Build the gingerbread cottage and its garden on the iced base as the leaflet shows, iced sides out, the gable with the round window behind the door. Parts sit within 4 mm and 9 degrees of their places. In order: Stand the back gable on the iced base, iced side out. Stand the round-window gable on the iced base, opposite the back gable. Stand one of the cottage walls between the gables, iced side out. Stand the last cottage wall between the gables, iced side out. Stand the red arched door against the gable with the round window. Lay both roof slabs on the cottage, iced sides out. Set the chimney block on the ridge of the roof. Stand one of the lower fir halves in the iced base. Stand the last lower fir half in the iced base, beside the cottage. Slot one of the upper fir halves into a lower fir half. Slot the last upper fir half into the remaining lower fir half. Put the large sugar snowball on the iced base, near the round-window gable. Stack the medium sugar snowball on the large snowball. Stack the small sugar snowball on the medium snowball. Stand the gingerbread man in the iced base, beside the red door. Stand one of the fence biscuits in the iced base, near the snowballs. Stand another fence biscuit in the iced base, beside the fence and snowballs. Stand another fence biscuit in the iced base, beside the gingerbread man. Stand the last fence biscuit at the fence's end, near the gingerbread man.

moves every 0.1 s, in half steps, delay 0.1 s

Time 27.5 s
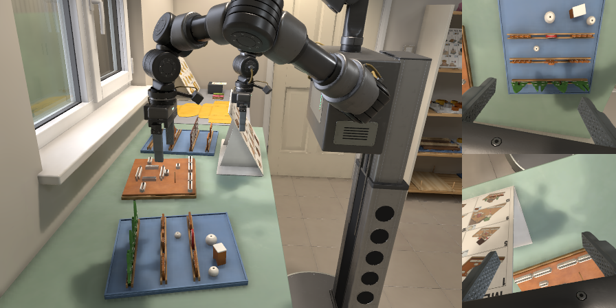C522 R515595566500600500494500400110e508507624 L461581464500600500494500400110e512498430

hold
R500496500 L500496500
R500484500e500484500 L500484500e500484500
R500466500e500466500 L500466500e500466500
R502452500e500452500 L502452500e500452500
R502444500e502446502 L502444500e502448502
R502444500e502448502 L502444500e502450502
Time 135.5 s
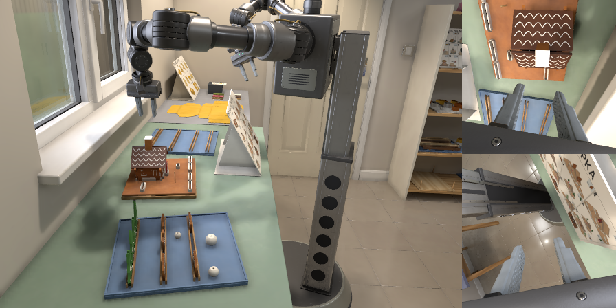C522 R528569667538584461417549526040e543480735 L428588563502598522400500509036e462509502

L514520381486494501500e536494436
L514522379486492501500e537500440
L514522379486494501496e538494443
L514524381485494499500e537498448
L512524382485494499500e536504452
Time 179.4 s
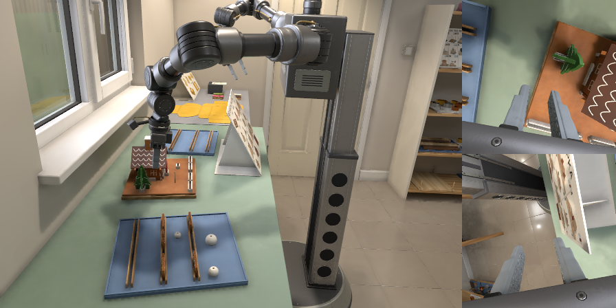C522 R516569675547584472413549504040e526488737 L444619521489599497479500598032e481517484

L572514411502480494506
L572516413502480494500e563506423
L574520411502478496507e569512427
L572522411502478496500e573512429
L572526409502480494503e575514435
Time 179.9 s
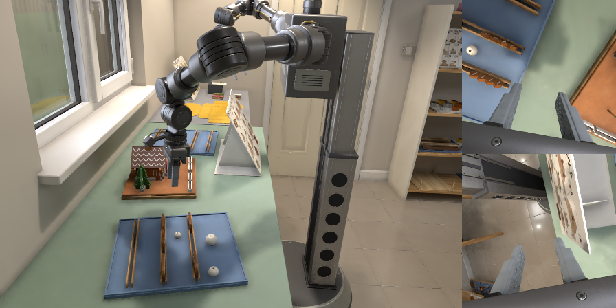C522 R516569675546584472413549504040e526487737 L461623499493600497462500592046e497518464

L568526413502480496500e577516441
L570530415502480496500e585528444
L570530415502480496500
L572532413502480496500
L568534415502480496500
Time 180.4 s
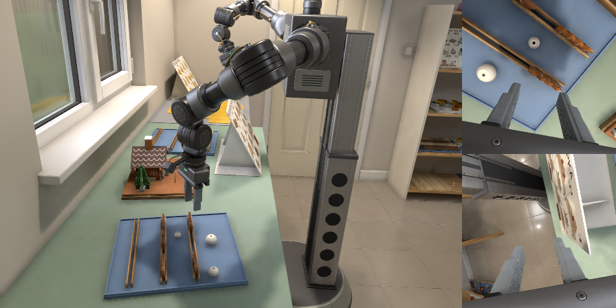C522 R516569675546584472413549504040e526487737 L479630477497600499446500584049e518524449

L566540417502480496500
L551540437502486496500
L537538457500490498500
L518524478
L506510492500498500500
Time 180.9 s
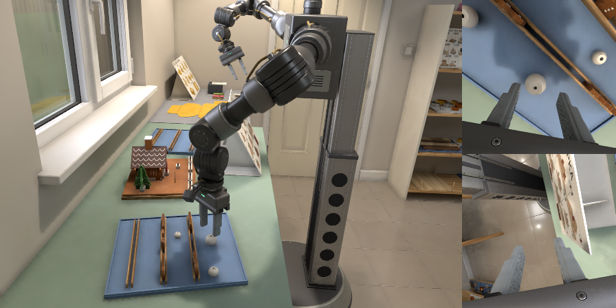C522 R516569675546584472413549504040e526488737 L492639461500600500436500577049e531526443

hold
L500500500
hold
L500510500
L500530500
L500540502
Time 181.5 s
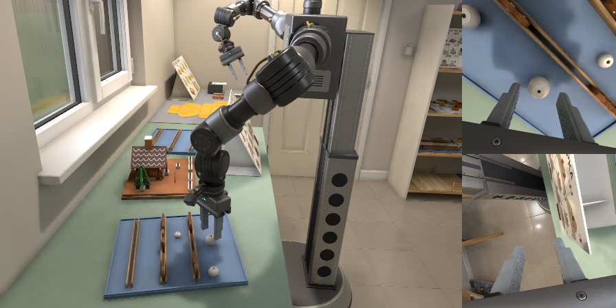C522 R516569675546584472413549504040e526487737 L492641461500600500436500576049e531527443

L500538500
L500526500
hold
hold
hold
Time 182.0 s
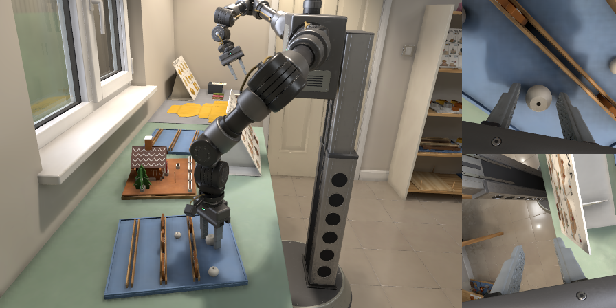C522 R516569675546584472413549504040e526487737 L492648461500600500436500577049e528530445

L500500500500500500460
L500500500500500500460
L500500500500500500460
L500498500500500500460
L500498500500500500468
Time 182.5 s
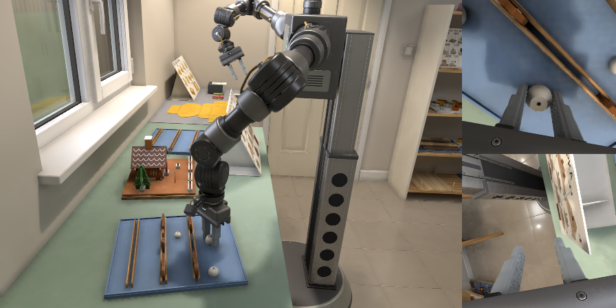C522 R516569675546584472413549504040e526488737 L492648461500600500436500577032e528530445

hold
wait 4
L500476500
L500450504
L490432524500504500500
L481432550500510500500
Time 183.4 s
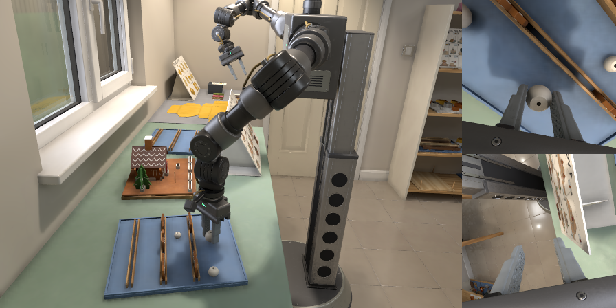C522 R516569675547584472413549504040e525487737 L492643461500600500436500577031e530528444

L465442577500516500500
L456458595500518498500
L452472605500520498500
L452476607500522500500
L452478607500522500500
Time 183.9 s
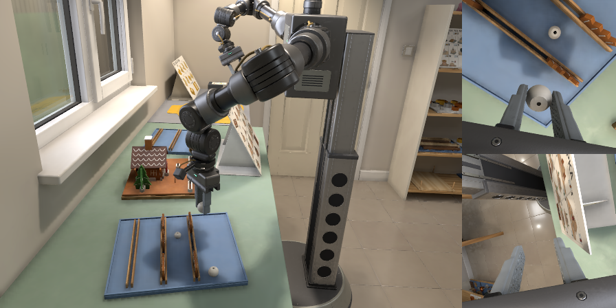C522 R516569675546584472413549504040e526487737 L484631480500600500446500584031e521526447

L452480607500522500500
L452486609500522500500
L452490609500520500500e411496574
L452492609500520500500e414498580
L452494609502522500500e420502586
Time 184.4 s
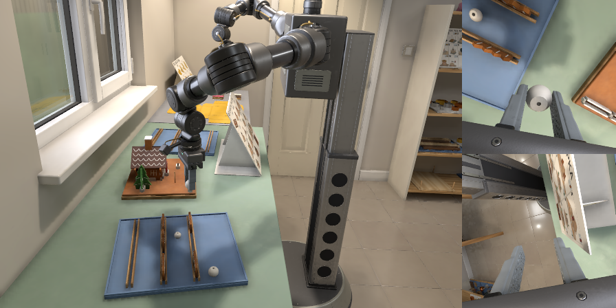C522 R516569675546584472413549504040e525487737 L472627506500600500462500593031e500526462

L452496607502522500500
L452498607500522500500
L454502607500520500500
L454508603500520500500
L462516587500518502500
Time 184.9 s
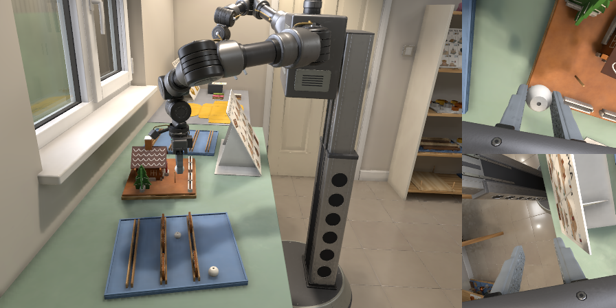C522 R516569675546584472413549504040e525487737 L460626533500600500480500598031e482527485

L471522565500514502500
L485516534
hold
hold
hold
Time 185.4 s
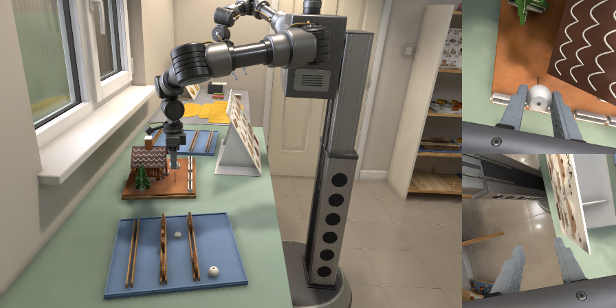C522 R516569675546584472413549504040e525487737 L453630547500600500489500599031e475531499

L500500500
L500504502
L502514500500500498500
L504518498
L504516498
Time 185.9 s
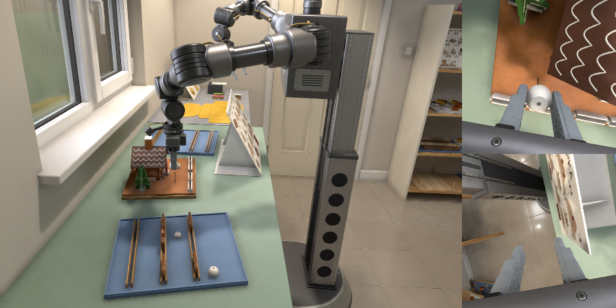C522 R516569675546584472413549504040e525487737 L454631547500600500489500599031e476531499

L502512500
L500512502
L500512502
L500512500
L500508498
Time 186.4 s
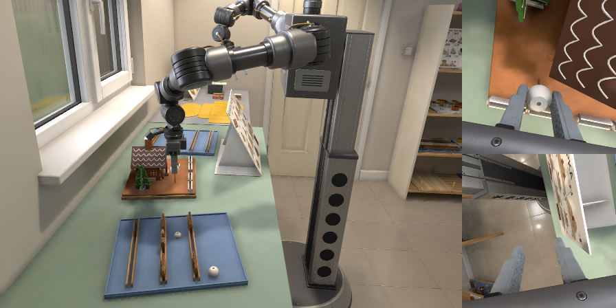C522 R516569675546584472413549504040e525487737 L454634547500600500489500599031e476534500

L500504498
hold
L500500500
hold
L500502500
L500514500
L500530500e498512512
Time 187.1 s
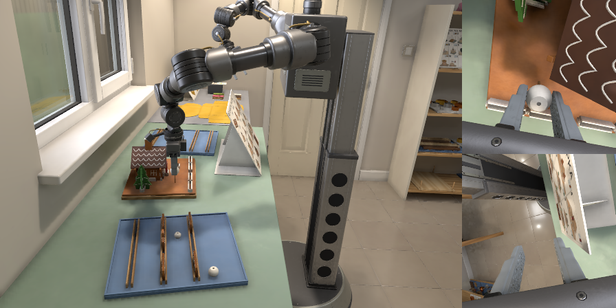C522 R516569675546584472413549504040e525487737 L454636547500600500489500599031e476535500

L500538500e500518512
L500538500
L500530500
L500522500
hold
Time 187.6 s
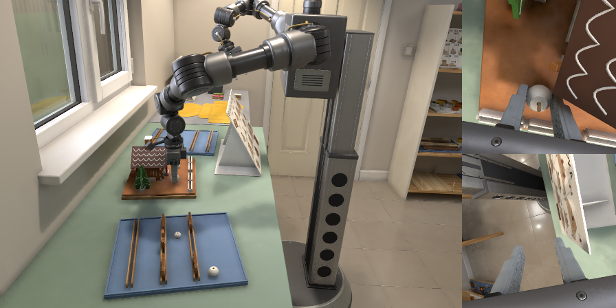C522 R516569675546584472413549504040e525487737 L454644547501600500489500599031e476539502

hold
hold
L500502500500502500515
hold
hold
hold
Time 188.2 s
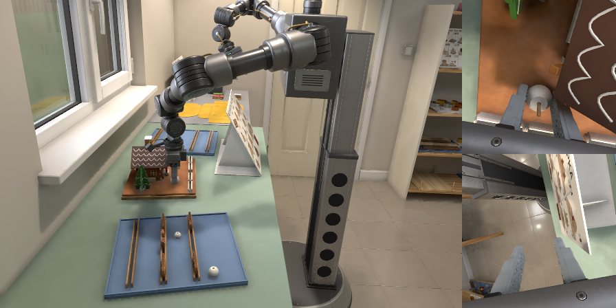C522 R516569675546584472413549504040e525487737 L454645547500600500490500600032e476540503

hold
hold
L502496500
L502478500
L500458498500498500500
L502430490500494500500
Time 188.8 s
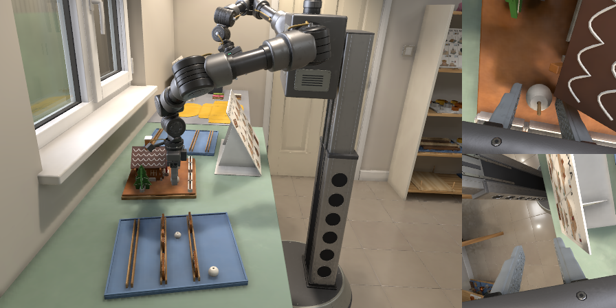C522 R516569675546584472413549504040e525487737 L454644547500600500490500600046e476539502

L508416474500490500500
L521430440500478500500
L532458411500466498500
L538484389500456498500
L538496387500454500500e560492401
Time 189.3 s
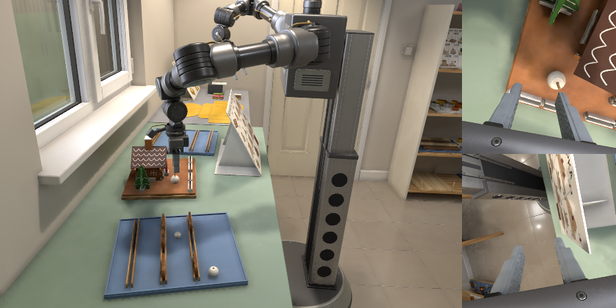C522 R516569675546584472413549504040e525487737 L458628537500600500476500597046e480530488

L540504389500456500500e564490407
L540502391500456500500
L540502389500456500500
L540502391500456500500
L538504389500456500500
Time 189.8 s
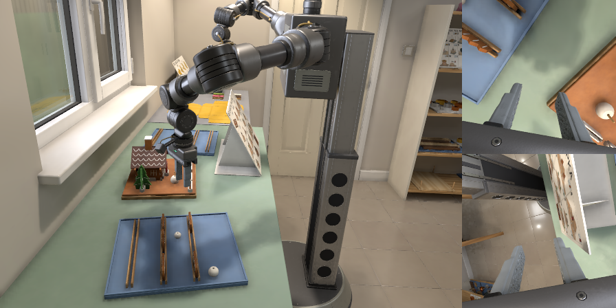C522 R516569675546584472413549504040e526488737 L467628509500600500441500581046e497528465

L538504389500456498497
L540506389500456498500
L540504389500456500500
L538504389498456500500
L538506389498456500500
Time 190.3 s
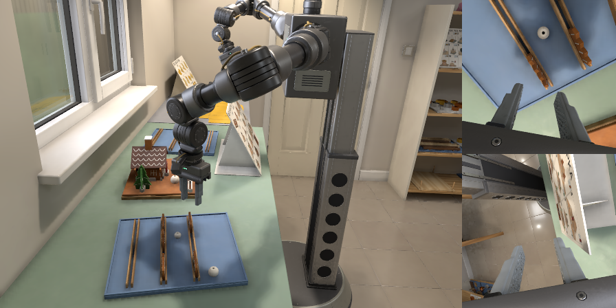C522 R516569675546584472413549504040e526488737 L477629481500600501415500552043e518527449

L540508389500454500500
L538508391500456500500
L540506391500456500500
L538508389498456500500
L538514391498456500500
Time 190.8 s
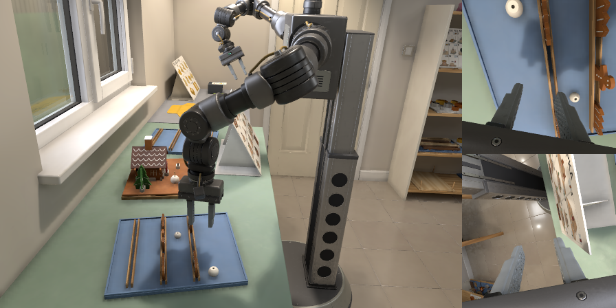C522 R516569675546584472413549504040e526488737 L486631454500600501401500517043e535526442

L536522395500458500500
L530528415500466500500
L523530436498474500500
L511520468
L504508488
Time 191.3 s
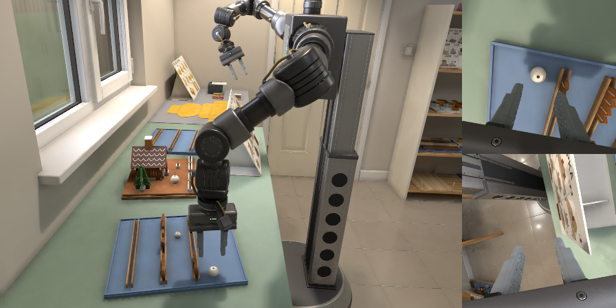C522 R516569675546584472413549504040e526488737 L495636431500600500401500484043e540526440

L500500500500500502500
hold
hold
hold
L502516500e486500502
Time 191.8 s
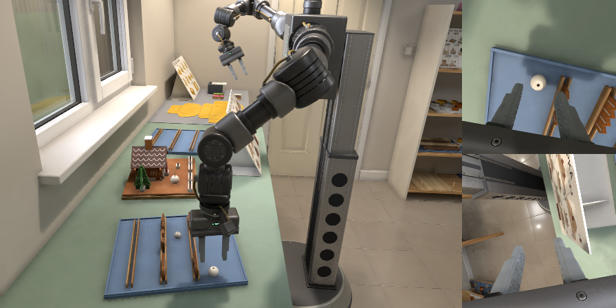C522 R516569675546584472413549504040e526488737 L495637429500600500402500483043e541527440

L502532500500500498500e476508508
L500544502
L502550502
L500542500
L500526500
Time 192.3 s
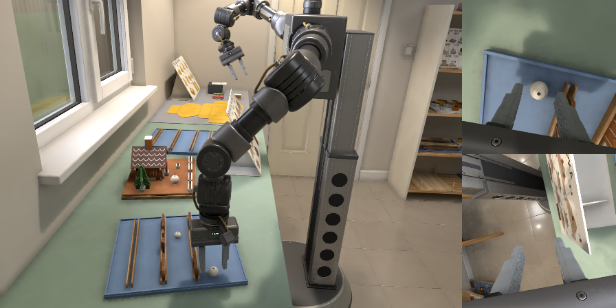C522 R516569675546584472413549504040e526488737 L495645429501600500402501483043e535530442

L500512500
hold
hold
L500500500500500500460
L500500500500500500460
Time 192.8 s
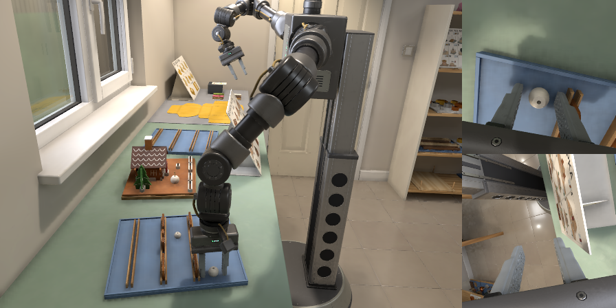C522 R516569675546584472413549504040e526488737 L495649429500600500402500483043e534532443

L500500500500500500460
L500500500500500500460
hold
hold
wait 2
L500476502
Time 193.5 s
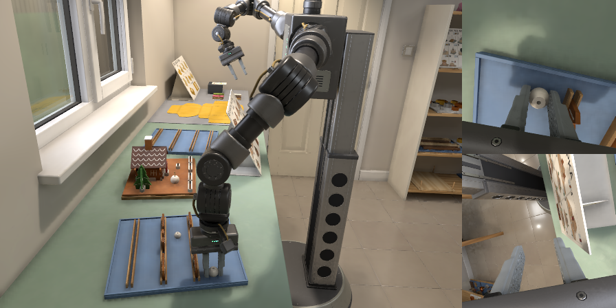C522 R516569675546584472413549504040e526488737 L495649429500600500402500483024e533532443

L500450504
L494426516500504500500
L487420538500510500500
L477438570500518500500
L468462593500526500500
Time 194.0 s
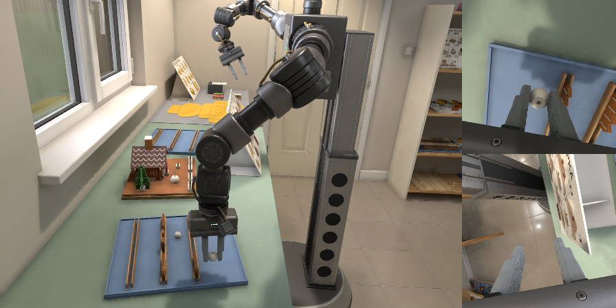C522 R516569675546584472413549504040e525488737 L494637432500600500401500485024e540526440

L462482607500530498500
L458486609500530498500
L460488609500530500500e442502519
L462488609502530500500e442498521
L462488609502528500500
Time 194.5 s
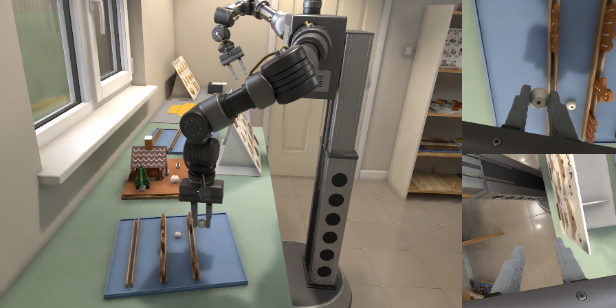C522 R516569675547584472413549504040e525487737 L485630457500600499400500509024e532525442

L462488609500528500500
L462490609500530500500
L460490609500530500500
L462492609500530500500
L462492609502530500500e417502558
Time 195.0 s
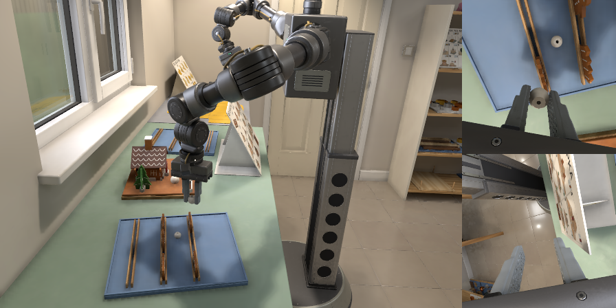C522 R516569675546584472413549504040e526488737 L476628484500600500406500534024e515527451

L462496609502530500500
L460496611500530500500
L462498611500530500500
L462498609500530500500
L462498609500530500500
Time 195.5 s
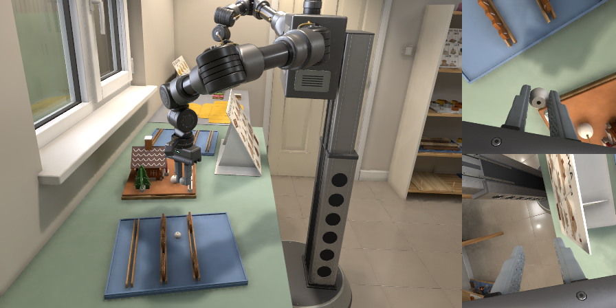C522 R516569675546584472413549504040e526488737 L466627512500600500418500557024e495528467

L462500607500530500500e434502593
L462500607500530500500e440498595
L462502605502528502500
L470514585500522502500
L479524562500516500500
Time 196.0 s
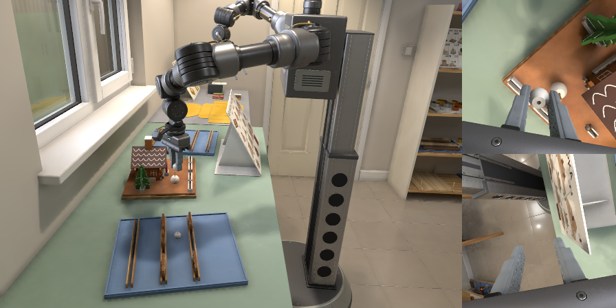C522 R516569675546584472413549504040e526488737 L456627539500600500435500576024e479529490

L489520530500508500500
hold
hold
hold
L500500500
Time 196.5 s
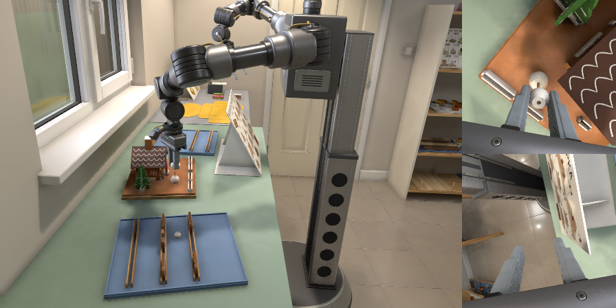C522 R516569675546584472413549504040e526488737 L454630547500600500441500581024e476532498

L500506500
L502514500500502500500
L502518500
L500516500
L500512500
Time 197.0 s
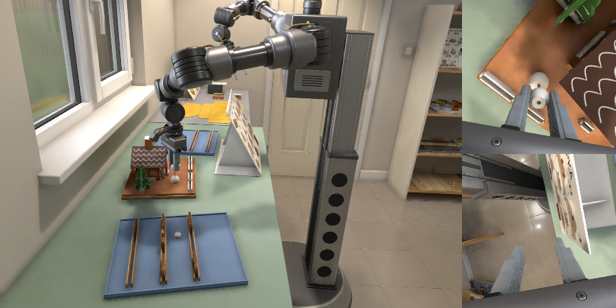C522 R516569675546584472413549504040e526488737 L454632547500600500442500581024e476533499

L502512500
L502516500
L500520500
L498522500
L500518500
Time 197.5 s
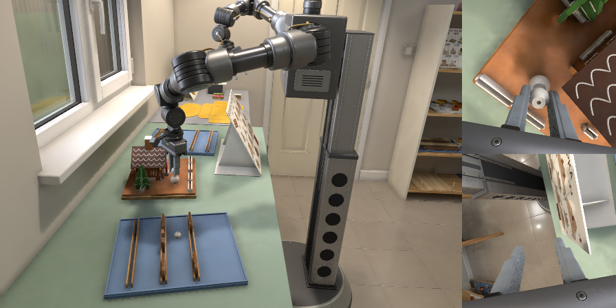C522 R516569675546584472413549504040e526488737 L454636547500600500442500581024e476536499

L500512500
hold
hold
L500500500500500500515
hold
hold
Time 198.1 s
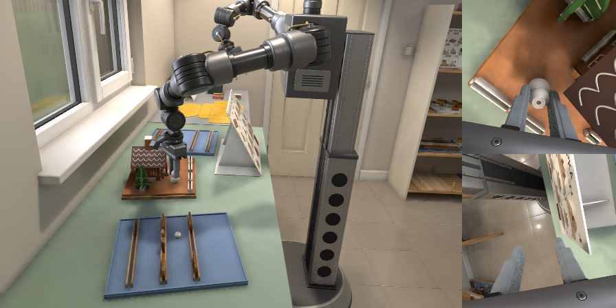C522 R516569675546584472413549504040e526488737 L454639547500600500442500581024e476538500

hold
L500498498
L500480498
L502456496
L504436478
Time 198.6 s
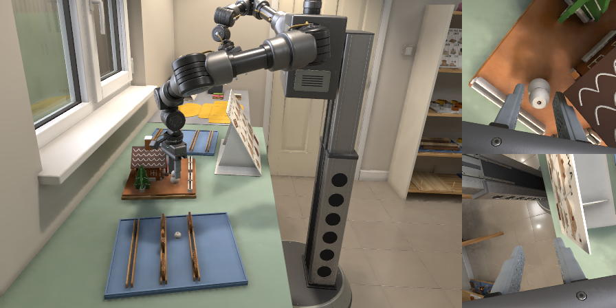C522 R516569675546584472413549504040e526488737 L454638547500600500442500581039e476537500

L509432454500498500500
L514454418e529460425
L518484392500496500500e544476411
L522506378e554492407
L522512378e560494409
